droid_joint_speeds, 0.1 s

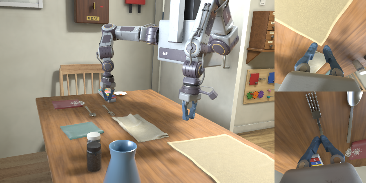R joints 98 60 55 119 63 9 70, 293 -289 66, 0 0 -100, 97 -26 0, 0. L joints 140 12 -5 130 6 -9 -103, 297 275 135, 0 0 -100, 100 0 0, 16. Torso joints 480. Base. Camera 1042 880 463, -61 -75 -25, -78 62 3

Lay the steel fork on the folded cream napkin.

[-0.22, -0.07, -0.08, -0.18, -0.24, 0.12, -0.08, 0.99, 0.00, 0.00, -0.01, 0.00, 0.00, 0.00, -0.01, 0.78, 0.000, 0.000, 0.000, 0.00]
